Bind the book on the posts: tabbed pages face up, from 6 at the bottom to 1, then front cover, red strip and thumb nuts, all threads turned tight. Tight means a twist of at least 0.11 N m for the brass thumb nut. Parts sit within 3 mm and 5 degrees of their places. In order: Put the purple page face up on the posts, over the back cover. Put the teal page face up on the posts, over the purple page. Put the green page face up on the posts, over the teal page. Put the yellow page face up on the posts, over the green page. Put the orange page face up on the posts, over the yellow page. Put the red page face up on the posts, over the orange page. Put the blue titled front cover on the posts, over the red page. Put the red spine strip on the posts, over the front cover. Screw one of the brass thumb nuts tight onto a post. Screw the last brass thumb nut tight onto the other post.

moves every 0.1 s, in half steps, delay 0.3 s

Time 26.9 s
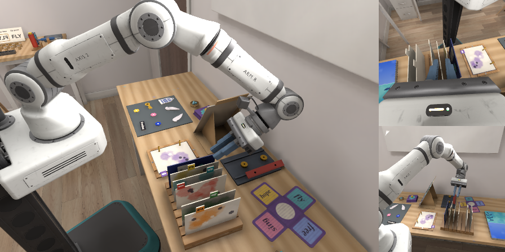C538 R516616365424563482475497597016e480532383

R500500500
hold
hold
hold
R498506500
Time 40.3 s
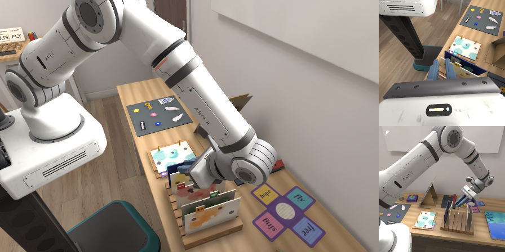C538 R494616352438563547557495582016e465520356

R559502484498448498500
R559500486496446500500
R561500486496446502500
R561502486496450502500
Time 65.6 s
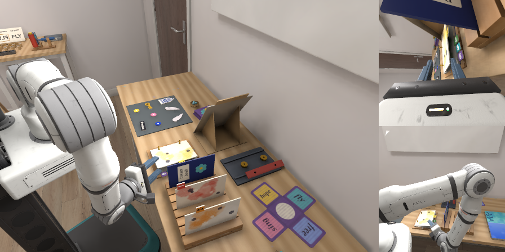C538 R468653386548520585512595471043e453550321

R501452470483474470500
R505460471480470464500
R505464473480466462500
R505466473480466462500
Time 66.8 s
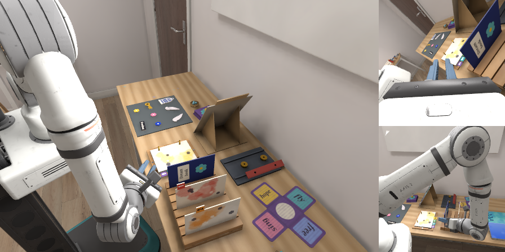C538 R468629365509531594581553474016e445521330

R521486474489460469500
R523488473491458469500
R527488473493456471500
R529488471493456473500
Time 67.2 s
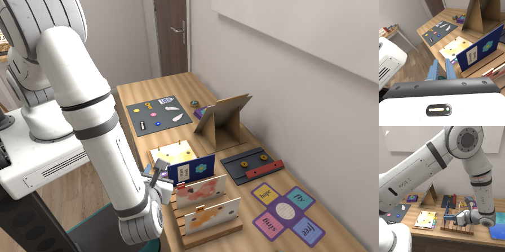C538 R472625359492541591596528496016e447518335

R531488473493456475500
R535490472494454477500
R537492472496452478500
R539492472496450478500
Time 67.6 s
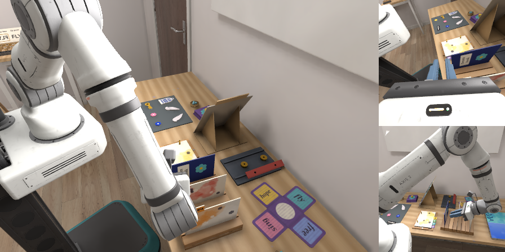C538 R477622353473551582596507527016e452517340

R540492474496450480500
R542492476496452482500
R546494477497452486500
R548494479495450488500
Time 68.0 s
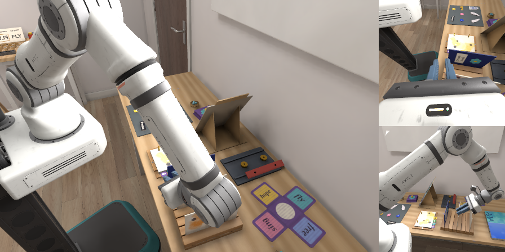C538 R486620347456560567580493559016e458519346

R553496483495448492500
R557494486496448496500
R559496488496448500500
R561496492494448503500
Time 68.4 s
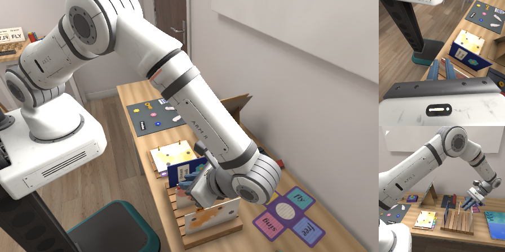C538 R495619342442567545552488585016e465523352

R566496493492448505500
R568496495493448507500
R566498495493450507500
R562498496493454507500
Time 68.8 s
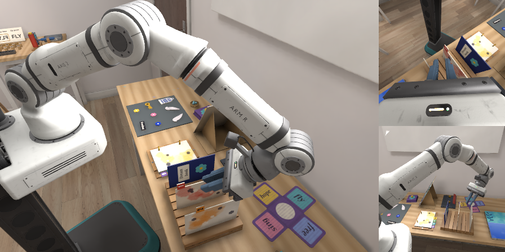C538 R508618339430569517515491598016e474532360

R546498497494464505500
R530498499496478502500
R514498499498490500500
hold
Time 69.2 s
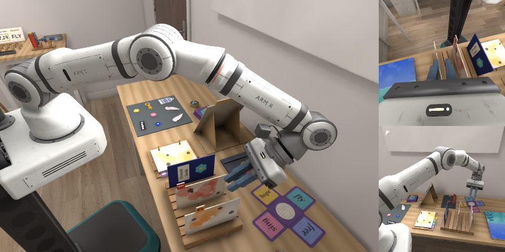C538 R523617338426565486478496598016e482545369

hold
R498506500
R500514498
R500528498
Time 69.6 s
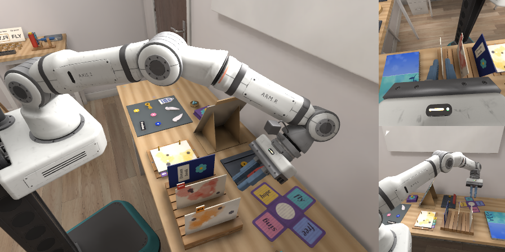C538 R527617338427564477468497595016e484549372

R500540500
R500548500
R500550500
R500550498
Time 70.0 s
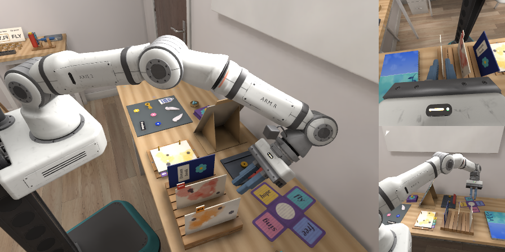C538 R527621338427564477468497595016e484551372

R500544498
R500532500
R498520500
R500508500
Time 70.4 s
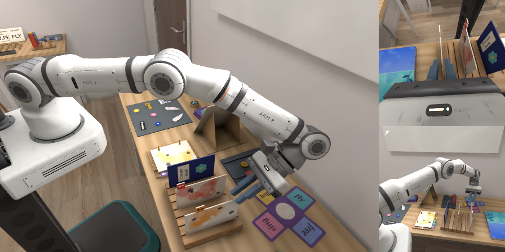C538 R527632338427564478469497595016e486558371

hold
hold
R500500500498500500484
hold
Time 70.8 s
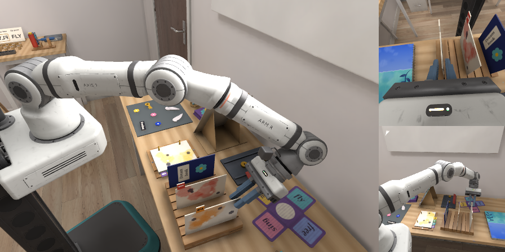C538 R527635338427564478469497595016e486562371

hold
hold
hold
hold
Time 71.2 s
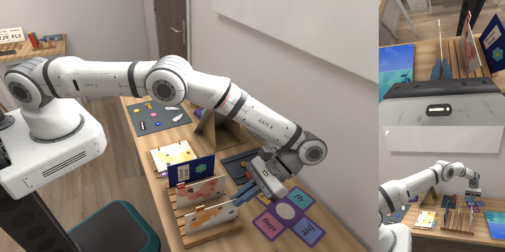C538 R527636338427564477469498595002e486562371

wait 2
R500486500500500500500
R498470498
R490448497
R477432492
R459420488
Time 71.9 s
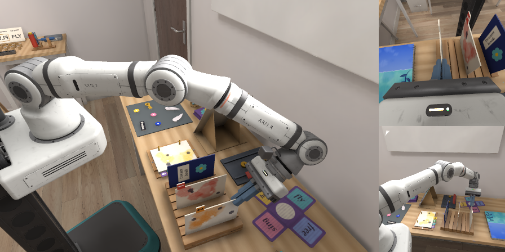C538 R527635338427564477469498595002e486561371

R438416486498506500500
R425426494496518502500
R422442506492530503500
R423458516488540503500
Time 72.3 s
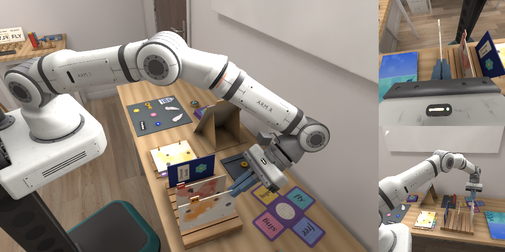C538 R522621336427564477468498595002e482545371

R422466524486548503500
R422472528486552505500
R427478530489552507500
R433484529491552507500
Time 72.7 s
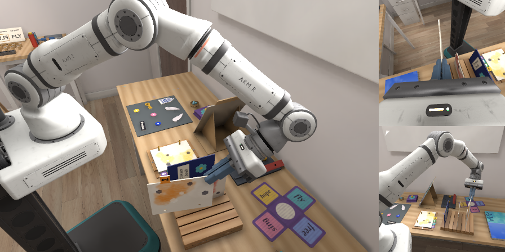C538 R505608337423563488488503599002e473526368

R439486530493554507500
R443492530495554509500
R449498531497552510500
R455502533499552512500
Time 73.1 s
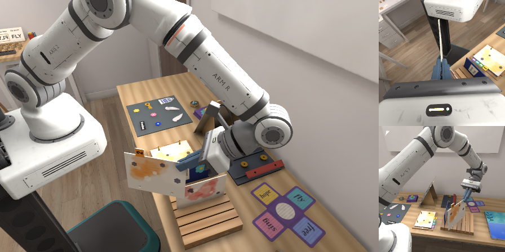C538 R489603343421560513525512596002e465515364

R459504532501552514500
R465508534501550514500
R473512535503550514500
R482516536504550516500
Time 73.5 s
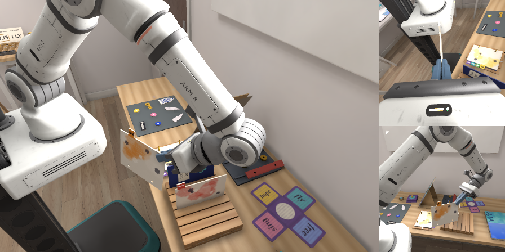C538 R478602350428555542559518579002e458510358

R486520538506548519500
R492522539508548519500
R498524540508548519500
R500526538508548521500
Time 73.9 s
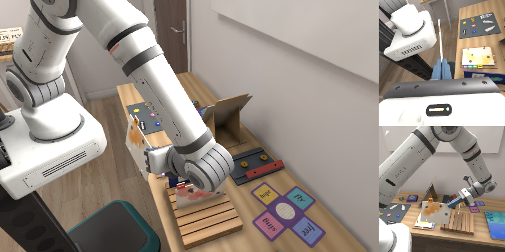C538 R472605357443546568582525552002e453509352

R502528538508546523500
R502528538509544525500
R502530536509542527500
R502530536509542529500
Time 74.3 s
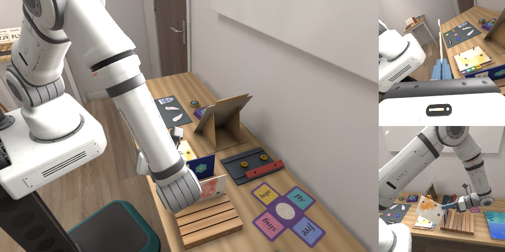C538 R471610365466534587591536522002e451512345

R501530534509540529500
R501532534509538531500
R503534532510538535500
R503534532510536537500
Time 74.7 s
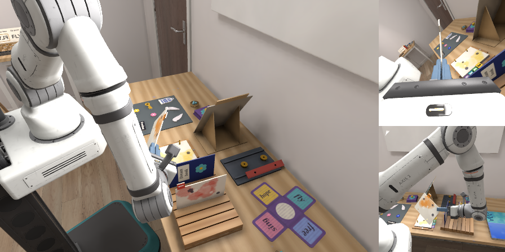C538 R471617373490523597584554496002e451517340

R501536532510534537500
R501536530510534537500
R503536530510536537500
R503536530510536537500
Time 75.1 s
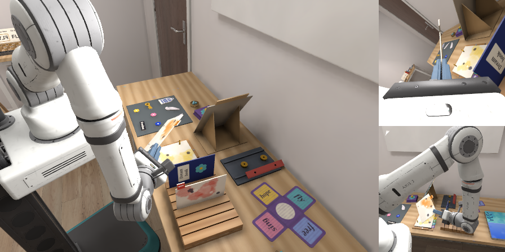C538 R472624381513516598564574479002e452523335

R501538528510534535500
R498542524509528531500
R498546518507522525500
R499542510503512514500
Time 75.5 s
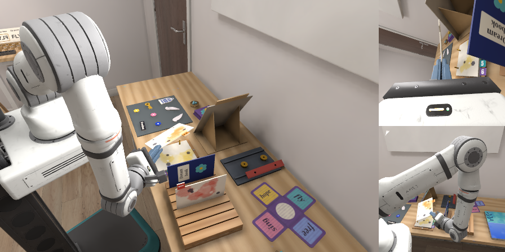C538 R473633387535516593533590472002e454530331

R498534502500504504500
R498520498
hold
hold
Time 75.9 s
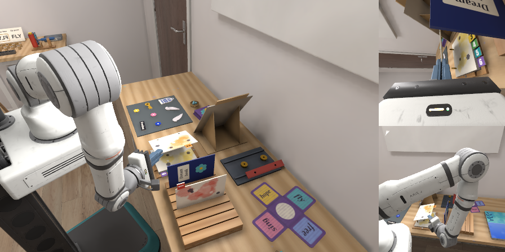C538 R472642391546518587512596474002e457540329

hold
R500504500
R500510502500502498500
R500516502
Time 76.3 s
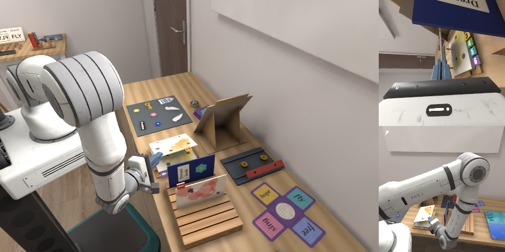C538 R472645391547519586511596473002e457543328

R498520502
R498520502
R500518502
R500516502
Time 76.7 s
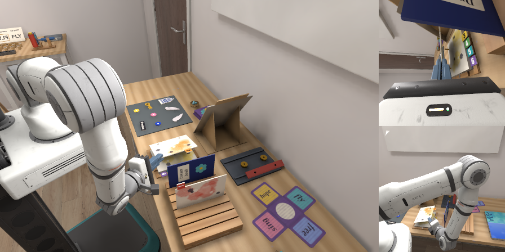C538 R472648391548518586512596473002e458545327

R500514500
R500510500
hold
R500502500
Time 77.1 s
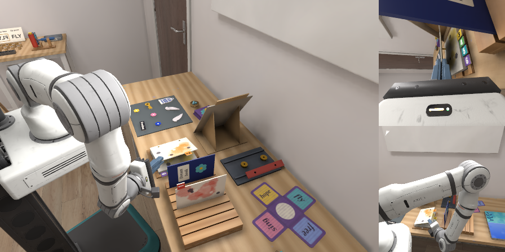C538 R472652392548518586512596473002e459550326

hold
hold
hold
R500502500
